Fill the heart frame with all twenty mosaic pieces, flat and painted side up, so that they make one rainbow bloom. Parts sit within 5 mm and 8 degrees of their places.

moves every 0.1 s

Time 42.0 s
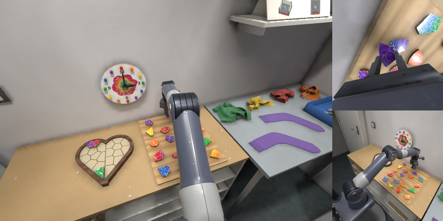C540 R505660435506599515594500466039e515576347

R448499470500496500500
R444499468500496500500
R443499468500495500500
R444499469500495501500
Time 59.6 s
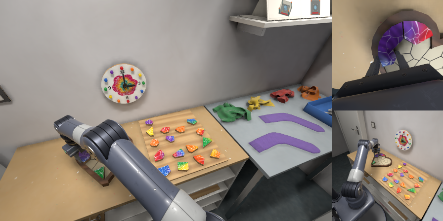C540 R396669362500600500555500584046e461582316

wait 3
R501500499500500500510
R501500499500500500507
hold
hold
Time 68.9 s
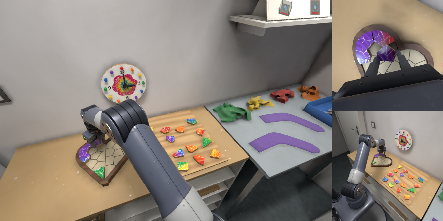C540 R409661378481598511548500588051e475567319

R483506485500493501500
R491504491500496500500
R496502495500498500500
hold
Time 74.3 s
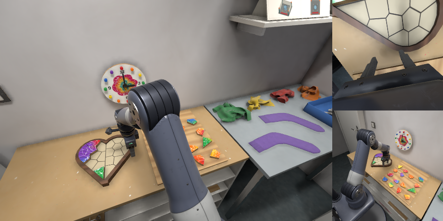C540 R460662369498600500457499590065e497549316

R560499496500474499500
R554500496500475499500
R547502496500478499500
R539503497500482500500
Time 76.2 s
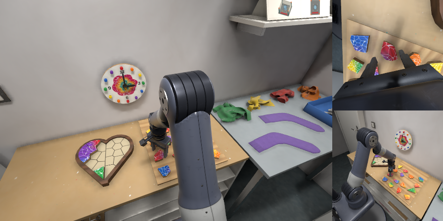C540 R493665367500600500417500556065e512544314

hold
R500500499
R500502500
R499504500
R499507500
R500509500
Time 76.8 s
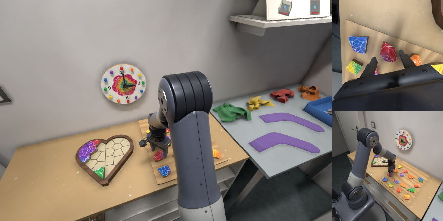C540 R492667367500600500417500556065e511545316

R501510500
R501509499
R500508499
R500505500
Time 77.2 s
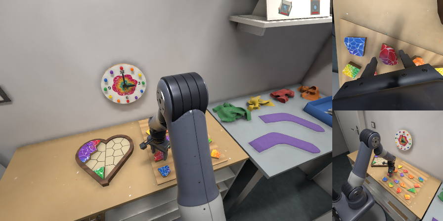C540 R492672367500600500417500556065e510547318

R501502500
hold
hold
R500500499500500500460
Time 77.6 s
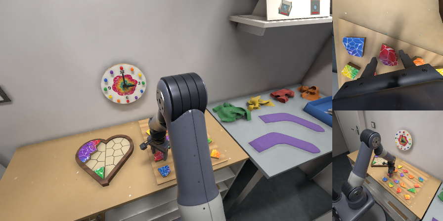C540 R492672367500600500417500556065e510547319

R500500499500500500460
R500500500500500500460
R501499500500500500460
R501499499500500500490
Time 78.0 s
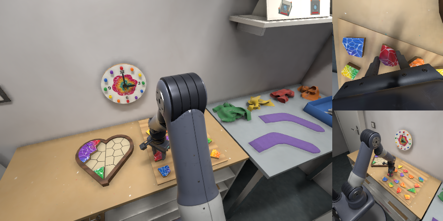C540 R492672367500600500417500556048e510547319

R501500499500500500490
R500499500500500500490
R500498500
R501496499
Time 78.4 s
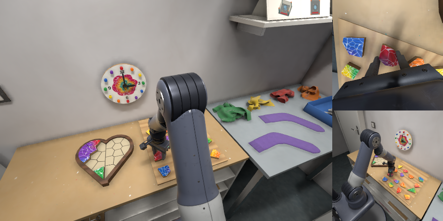C540 R492672367500600500417500556048e510547319

R501491499
R501486500
R500485500
R500486499
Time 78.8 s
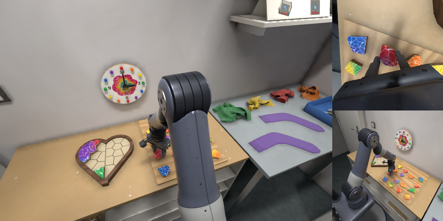C540 R492667367500600500417500556048e511545316

R500489500
R501494500
hold
hold
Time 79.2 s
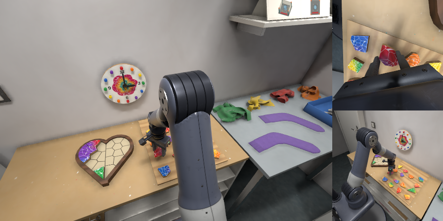C540 R492664367500600500417500556048e512543314

R500499500
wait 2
R497497500500503500500
R491495501500507500500
R480493503500516500500
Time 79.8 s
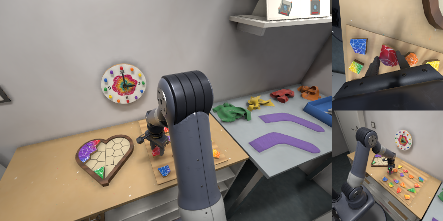C540 R489663368500600500422500563048e511543314

R469492504500525500500
R458493507500533500500
R451496508500539500500
R447498508501542500500
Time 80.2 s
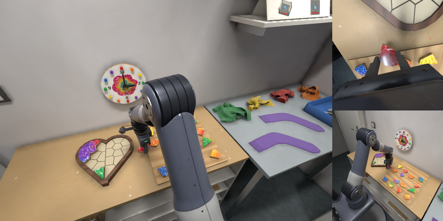C540 R470660371501600500464500593048e503546315

R446499508501543500500
R447500509500543500500
R446500509500544501500
R446500509501544501500
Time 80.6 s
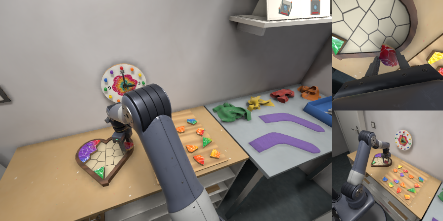C540 R448660374500600500521500598048e491555319

R447500508501543500500
R448500508501542500500
R452500508501540501500
R457501507500537501500
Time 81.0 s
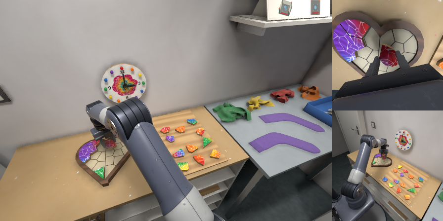C540 R423661378500600500579500561048e478567322

R464503506500532500500
R472504505501525500500
R480505503501519501500
R488504502500512501500
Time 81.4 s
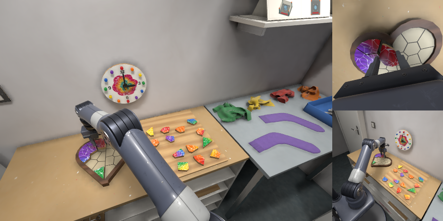C540 R412663380500600500595500532048e470578324

R494502500500505501500
R498500500500502500500
hold
hold
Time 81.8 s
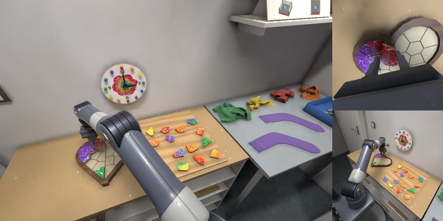C540 R410664380500600500596500527048e469580325

hold
R501499499
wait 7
R502498500
hold
hold
hold
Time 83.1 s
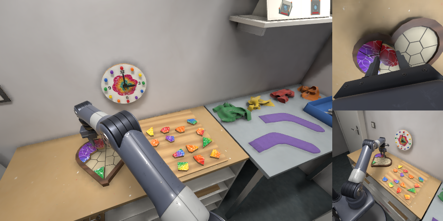C540 R410663380500600500596500527048e469580325

hold
R501499499
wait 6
R502500499
R502502499
R502504500
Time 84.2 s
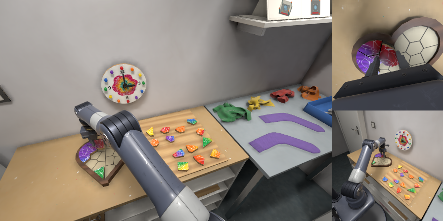C540 R411664380500600500596500527048e469580325

R501506500
R501506500
R501504499
R501503499
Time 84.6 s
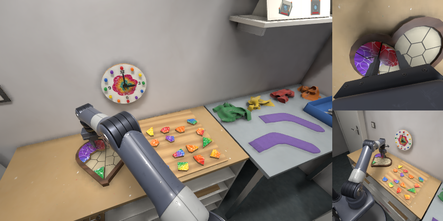C540 R411667380500600500596500527048e469581325

R500502501
R499501502
R500500502
R501499501
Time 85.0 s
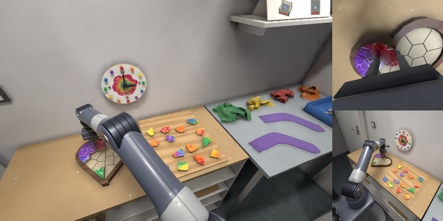C540 R410668381500600500596500527048e468583326

hold
hold
hold
R501499499501501500510
R501499499501501500507
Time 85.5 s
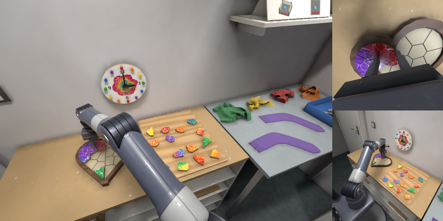C540 R410668381500600500596500527049e468583326

R501499499500500501500
R501499500
R501498500500500500500
R501497499
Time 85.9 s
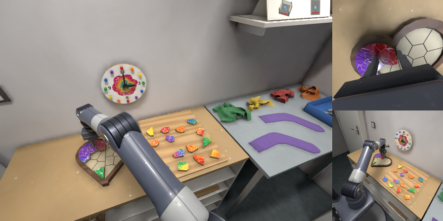C540 R410668381500600500596500527055e468583326

R502494499
R506490500
R512488501500501500512
R524489503500502500500
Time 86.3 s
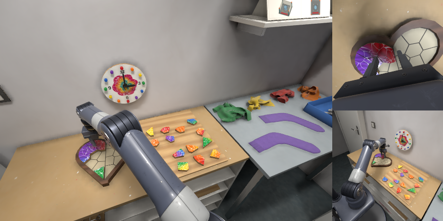C540 R412664381500600500596500526055e470579325

R537491506500502500500
R551495508500503500500
R560498509500505500500
R564498509500505500500
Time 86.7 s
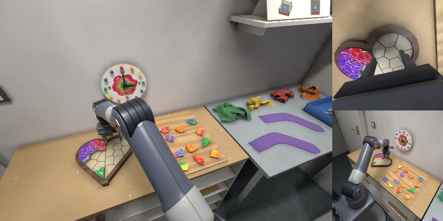C540 R432663385500600500598500521067e481568326

R567498509500505500500
R566499509500505500500
R565499509500505500500
R566499509500505500500
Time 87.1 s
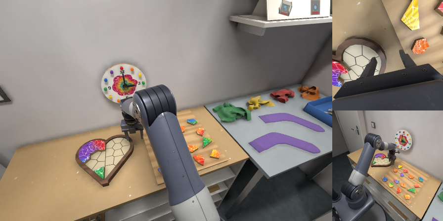C540 R461663389499600500599501514067e496559327

R565499509500505500500
R563499509500504499500
R559499509500504499500
R553501508500504500500
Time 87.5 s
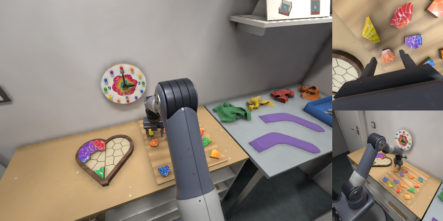C540 R489663394500600500600500507067e510555328

R545503506500504500500
R536505504500503499500
R526505503500502499500
R515504502
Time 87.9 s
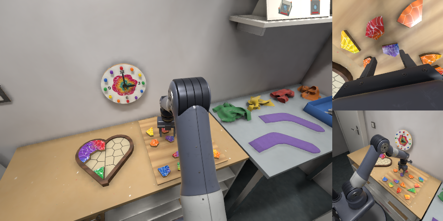C540 R503664396500600500600500503067e517555330

R508503501
hold
R501499500
hold
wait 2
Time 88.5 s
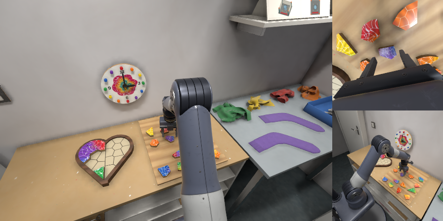C540 R507666397500600500600500502067e518555331

hold
hold
R500500499
hold
R500499499
R500499499
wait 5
R501500500
R501501501
R500504502
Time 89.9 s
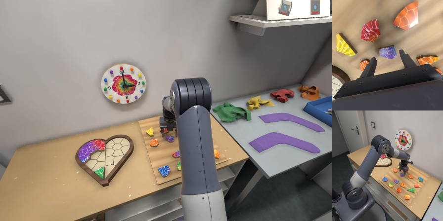C540 R507666397500600500600500502067e518556331

R500506502500499500500
R501508500
R501509499
R500508499
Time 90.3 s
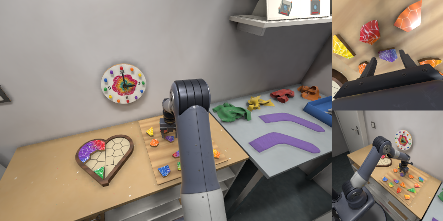C540 R507669398500600500600500503067e517558333

R500507499
R501504499
R501502499
hold
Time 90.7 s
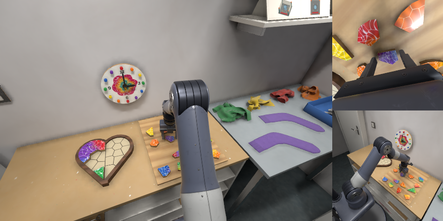C540 R507672398500600500600500503067e517559334

R500500500500500500460
R500499500500500500460
R500499499500500500460
R500499499500500500460
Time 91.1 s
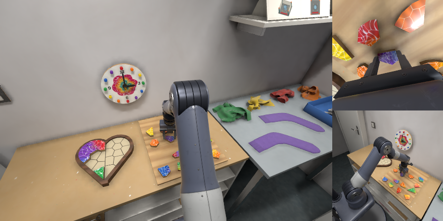C540 R506672398500600500600500503051e517559334

R501499499500500500490
R501499499501500500490
R501498499501500500490
R500497500
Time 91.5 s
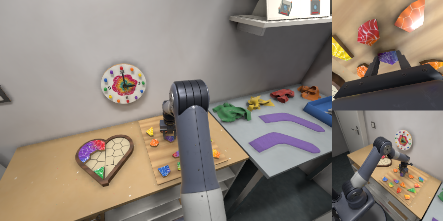C540 R507672398500600501600500503050e517558334

R500494500
R500489499
R501486499
R501486499
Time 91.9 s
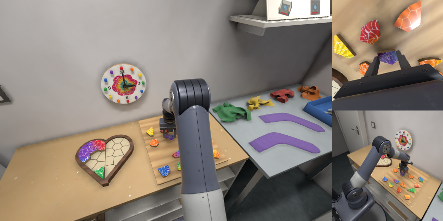C540 R506669398500600501600500503050e517557332

R501488499
R500492500
R500495500
hold
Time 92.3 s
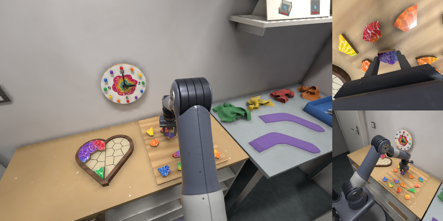C540 R507664398500600501600500503050e518555331

hold
hold
R497498498500502500500
R491496496500505500500
R479492492500510500500
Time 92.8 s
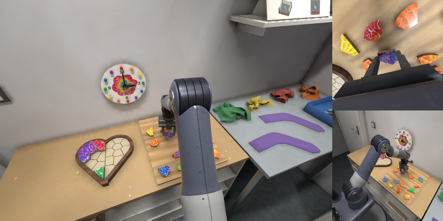C540 R505663397500600500600500499050e517555330

R467491489500516500500
R456493486500522500500
R449495484500525501500
R445497482500527501500
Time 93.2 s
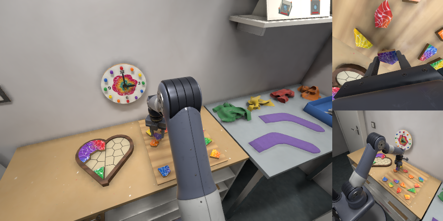C540 R486661392500600500595500469050e509553326

R443499482500528500500
R443500482500528500500
R443499482500528500500
R444499482500528501500
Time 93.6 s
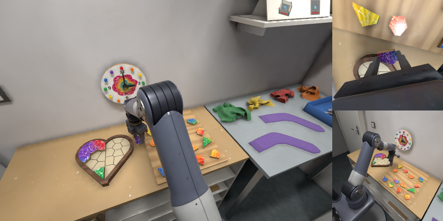C540 R461660383501600500574500433050e496555323

R444499482500528501500
R444499483500529500500
R445500483500528500500
R447500483501527500500
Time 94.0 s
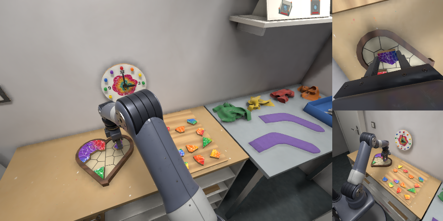C540 R436661376501600500539499408050e484561320

R449499484501527501500
R455501485500524501500
R463503487500520500500
R471504491500516500500
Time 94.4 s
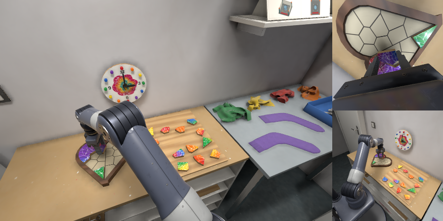C540 R416661369501600500504500400050e473568318

R479504493500512501500
R488504496500508501500
R494502498501504500500
R498501499
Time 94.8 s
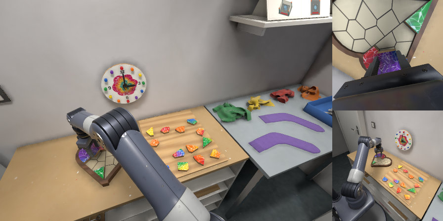C540 R409663367500600500491500400050e469572318

R500499499
R501499499500500501500
hold
hold
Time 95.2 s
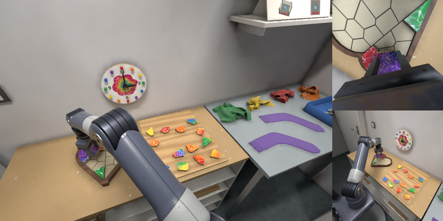C540 R408663367500600500491500400050e469572318

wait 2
R502498500
hold
R502499500
hold
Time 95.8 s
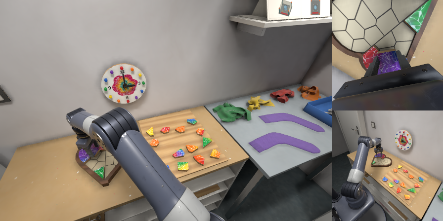C540 R409663367500600500491500400050e469572318

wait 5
R501499499
R501500499
R501502499
R501504499
R501505499
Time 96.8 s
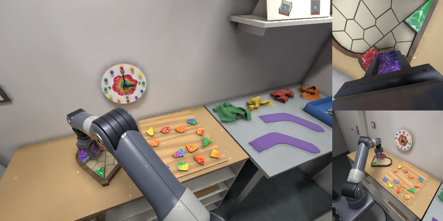C540 R409664367500600500491500400050e469572318

R501506499
R501506499500500500500
R501504500
R500502501
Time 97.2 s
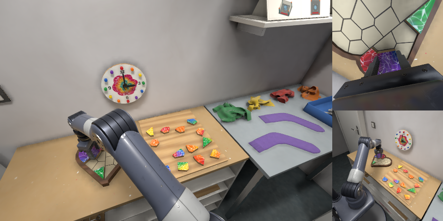C540 R409667367500600500491500400050e468574318

R500500501
R500499501
hold
hold
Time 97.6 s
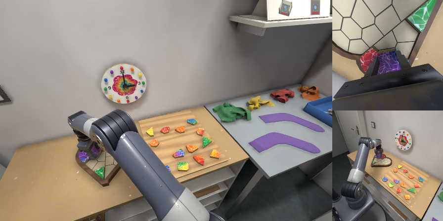C540 R408668367500600500491500400050e468575319

hold
hold
R501499500500500500510
R501499500500500500507
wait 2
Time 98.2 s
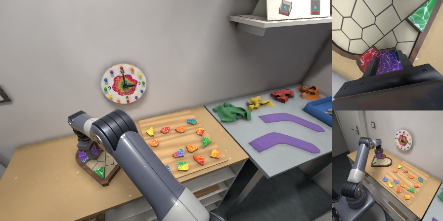C540 R408668368500600500491500400057e468575319

R501498499
R501496499
R503492499
R507489498500499500500
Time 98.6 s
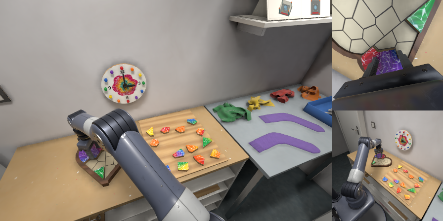C540 R409666367500600500491500400057e468574318

R517488495500498500506
R530490492500497500500
R543493489500496500500
R552496486500495500500
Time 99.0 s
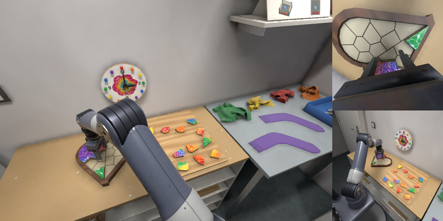C540 R423663364500600500497500400063e476563316

R559498484500495500500
R560499484500494500500
R561499483499494500500
R561498483499494500500
